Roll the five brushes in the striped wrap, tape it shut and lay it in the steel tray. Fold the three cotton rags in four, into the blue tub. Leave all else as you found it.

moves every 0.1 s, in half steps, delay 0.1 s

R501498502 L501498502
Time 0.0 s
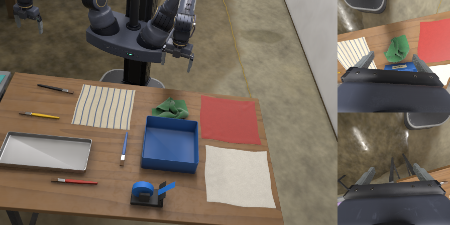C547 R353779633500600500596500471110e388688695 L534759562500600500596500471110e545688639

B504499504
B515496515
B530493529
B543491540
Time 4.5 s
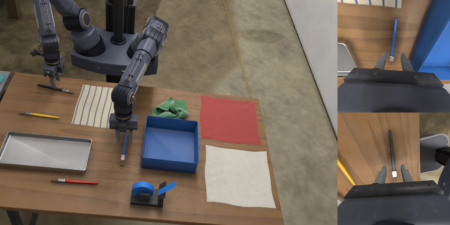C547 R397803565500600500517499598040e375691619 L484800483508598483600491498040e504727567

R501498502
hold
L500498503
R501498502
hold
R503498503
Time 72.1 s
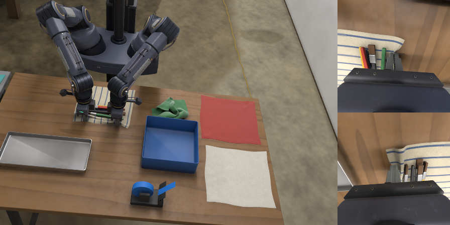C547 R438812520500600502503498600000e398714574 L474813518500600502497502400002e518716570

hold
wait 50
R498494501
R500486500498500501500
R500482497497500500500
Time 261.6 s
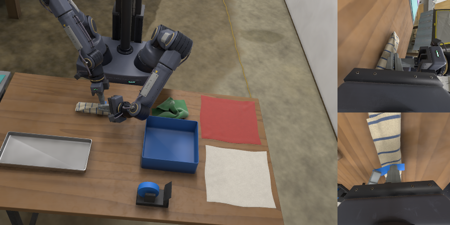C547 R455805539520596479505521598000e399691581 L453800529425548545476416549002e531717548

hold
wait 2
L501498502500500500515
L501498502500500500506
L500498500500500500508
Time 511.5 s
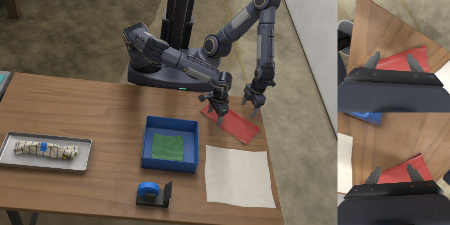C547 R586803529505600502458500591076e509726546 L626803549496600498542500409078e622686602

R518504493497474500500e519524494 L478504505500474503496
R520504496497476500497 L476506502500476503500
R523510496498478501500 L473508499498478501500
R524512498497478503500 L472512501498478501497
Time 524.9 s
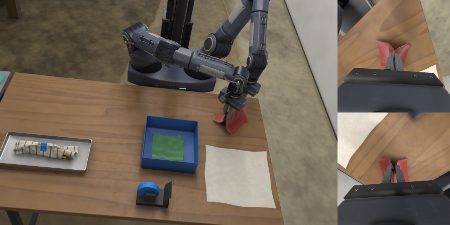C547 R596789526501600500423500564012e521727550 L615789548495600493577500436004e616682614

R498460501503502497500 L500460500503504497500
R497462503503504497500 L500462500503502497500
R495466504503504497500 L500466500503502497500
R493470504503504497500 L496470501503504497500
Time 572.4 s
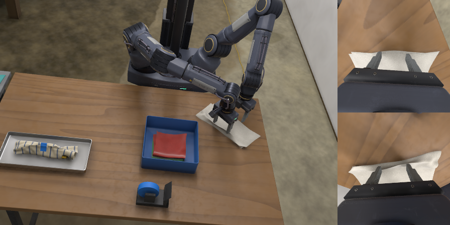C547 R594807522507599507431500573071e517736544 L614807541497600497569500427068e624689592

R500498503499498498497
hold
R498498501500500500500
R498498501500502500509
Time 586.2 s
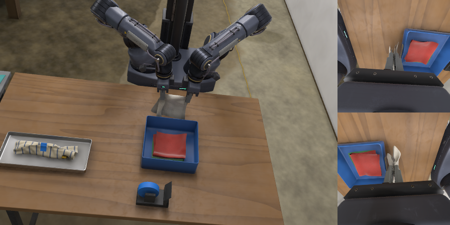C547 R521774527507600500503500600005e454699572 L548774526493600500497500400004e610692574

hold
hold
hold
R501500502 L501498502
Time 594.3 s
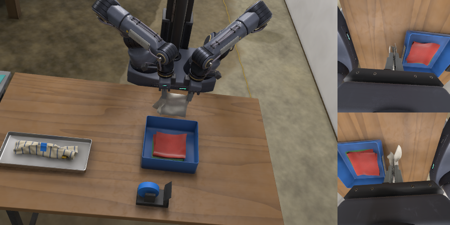C547 R523774530507600500503500600005e455698573 L550774529493600500497500400004e611690577

hold
hold
hold
hold
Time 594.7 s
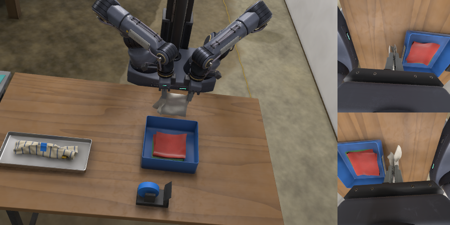C547 R523774530507600500503500600005e455698573 L550774529493600500497500400004e611690577

hold
hold
hold
hold
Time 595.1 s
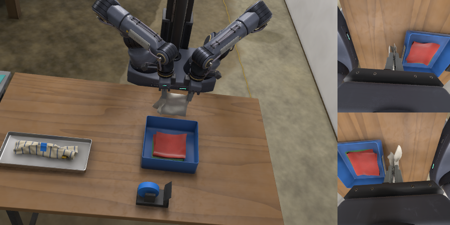C547 R523774529507600500503500600005e455698573 L550774529493600500497500400004e611690577

hold
R499504493 L499504493
R499510483 L499510483
R499518472e501520473 L498516470
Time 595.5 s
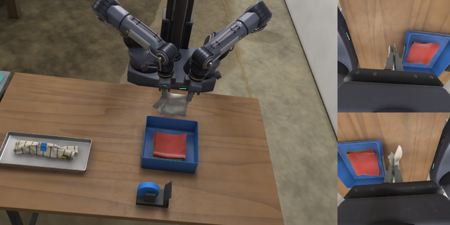C547 R522775528507600500503500600005e456699571 L550775527493600500497500400004e610691575

R499522462e503526466 L499520462e497522463
R498524457e506526466 L501524457
R499522459e508524469 L499524459
R499518464500502500500 L500520463500500500500
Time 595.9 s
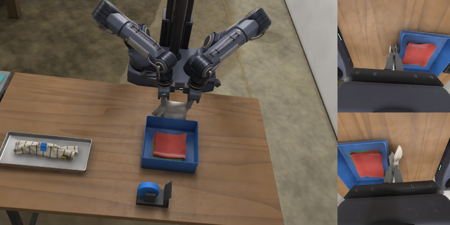C547 R522780520507600500503499600005e457704564 L550780519493600501497500400004e609696567

R498516467503500500500 L498516467503500500500
R498516467503500500500 L500514469504500499500
R500516469503500500500 L500514469
R498514470504500499500 L500514469503502500500
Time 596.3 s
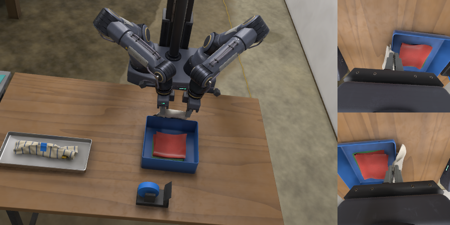C547 R522784512507600503503497600005e459709558 L549784511493600503497503400004e607700560

R498516470504500499500 L499516472503500500500
R499518472503500500500 L499518472504500499500
R499518474501500502500 L498518473
R499518474503502500500 L499518474503500500500
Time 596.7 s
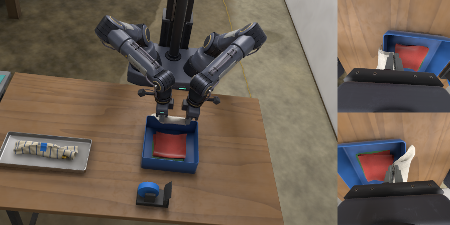C547 R522788505507600506502494600005e461714554 L549788504493600506497506400004e604705554

R499518474 L501518476503500500500
R499518474503500500500 L501520476503500500500
R499518477 L499518477
R497516479501500502500 L499516477
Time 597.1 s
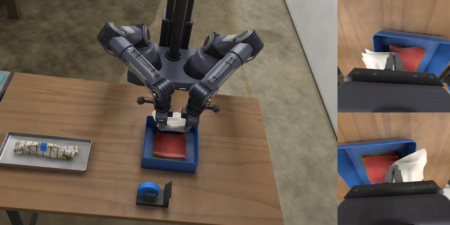C547 R522792499507599508503492600005e464719549 L549792498493599508497508400004e602710550

R499514477 L499514477503500500500
R499516477502500499500 L499514477
R499516477502500499500 L499514477
R497514479 L500514479
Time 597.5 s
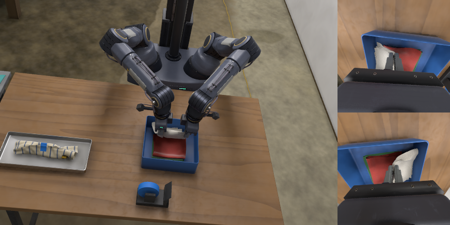C547 R521796494508599510503490599005e467723546 L549796493493599510497510401004e600715546

R500512479501500502500 L500512479500500500500
R501512476 L501512476
R499512472 L499512472
R497510471 L499512472
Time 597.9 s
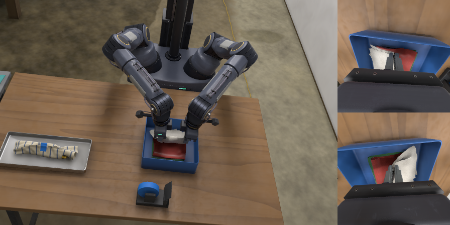C547 R521799488507599511502489599005e470728543 L549799488493599510497510401004e597720542

R498510473 L498510473
R500508479 L500508479
R498506486 L500506484
R499502493
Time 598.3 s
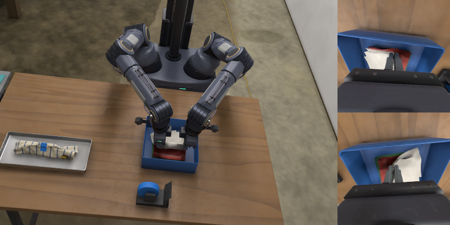C547 R521801483507599510503489599005e474731541 L549801482493599510497510401004e594724540

L500498500
R500498503
hold
hold
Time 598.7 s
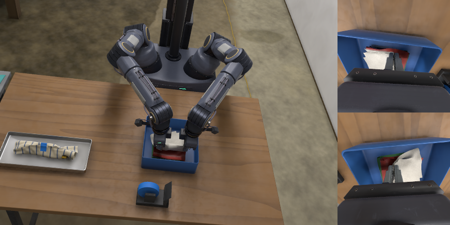C547 R521802482507599510503490599005e474731541 L549801481493599510497510401004e594724540

hold
R500498500500500500514 L500498500500500500514
R499498498500500500511 L500498500500500500512
R500498497 L500498497
R499498496500500500517 L500498494500500500512
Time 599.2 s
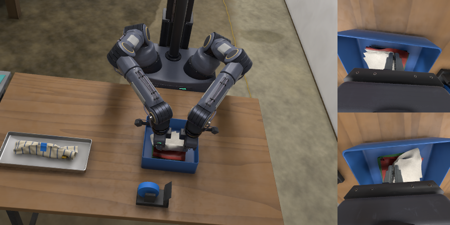C547 R521801481507599510503489599014e474732541 L549801481493599510497510401018e594725539

R500498494 L499500493
R501498492 L499500493
R501498492497500500500 L499496490
R499496490496500501500 L499494490497500500500
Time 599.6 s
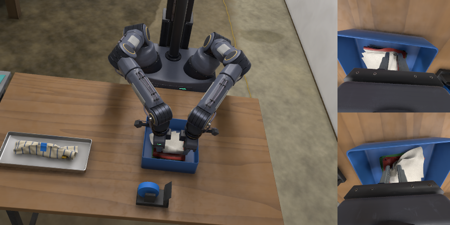C547 R521801479507599510503490599024e476733540 L548801479493599510497510401024e592727539

R500492487494500500500 L499492490494500500500
R501492486494500500500e505510496 L501492486494500500500
R499492483494502500500 L500494482494500500500
R499496480493502501500 L499496480493500501500
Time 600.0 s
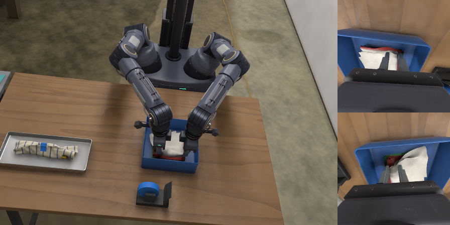C547 R521800476507600507503493600024e477734540 L548800475493600507497507400024e591727538

R500496482493500501500 L499496483493500501500
R500494487493500501500 L500492487493500501500
R498486494 L499486493494500500500
R500474500497500500500 L500476500
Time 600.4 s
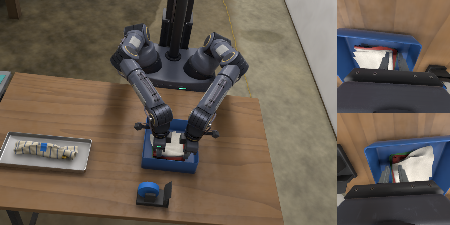C547 R521799472507600502503498600024e478733540 L548799472493600502497502400024e590727538

R500464503497500500500 L500464503497500500500
R501454507497500500503 L501454507496500501503
R501442526 L501440526
R502430543498500501506 L501432544500500500506
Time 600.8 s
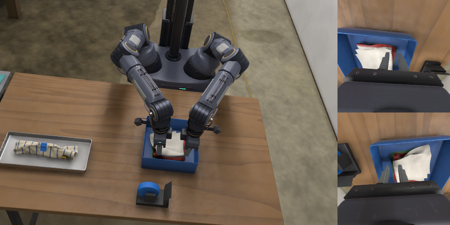C547 R521791473507600500503500600024e476727542 L548791472493600500497499400024e592720542

R502434551 L502434551e525456529
R502446548 L503446547
R501470528502500499500 L502470527
L499490511
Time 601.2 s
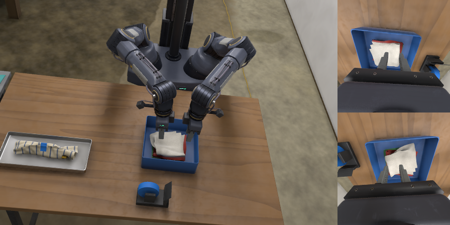C547 R521778483507600499503501600030e472718548 L549778482493600499497499400030e596712548

hold
R500500503
hold
hold
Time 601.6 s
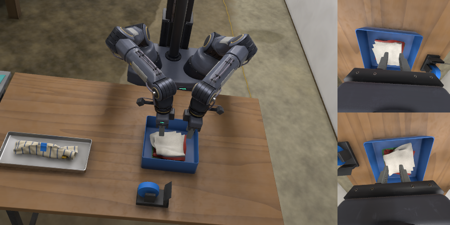C547 R521778483507600500503500600030e472718548 L549778482493600500497500400030e596712548

hold
R495488512498500501506 L503488513499500498506
R489478528500500503513 L511476528500500497513
R482464547500500503500e471474525 L516464547500500497500
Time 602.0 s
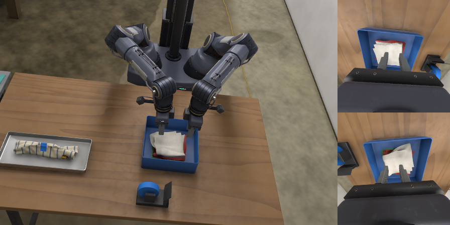C547 R520776486506600500503500600030e470716550 L550776485494600500497500400030e598709550

R477456562500500503520 L522458560500500497520
R475458569500500503500 L525458566500500497500
R475464569501500504507 L527464566500500497507
R473474570 L529474568
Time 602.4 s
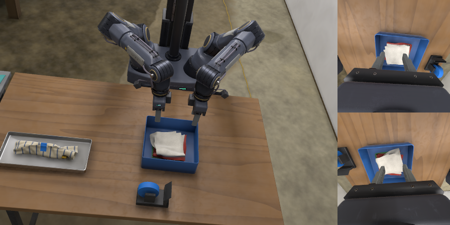C547 R515767500503600499503501600057e461707560 L555767498496600499497499400057e605700561

R472482571501500502507 L531482571502500499507
R467486575 L534484574502500499500
R464486581501500502507 L538486578500500497507
R460486586e464466575 L542488583
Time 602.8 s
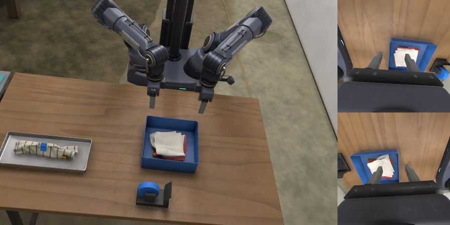C547 R507764516502600499503501600071e453698574 L562764514497600499497499400071e612691575

R460486589501500502507 L544488586502500499507
R459488590 L545488587
R462490585501500502507 L542490583502500499508
R464492578 L539492577
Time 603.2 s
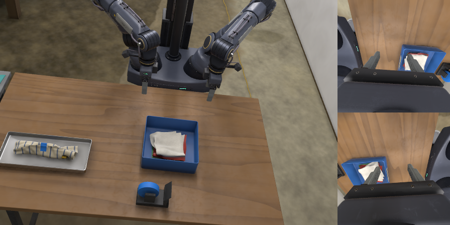C547 R499762535501600499504501600085e449689595 L572762533498600499497499400086e617685595

R466492574501498502508 L537492571500500497507
R471492564 L533492561
R474494553501500502507 L528494552502500499507
R481496537 L520496536502500499500
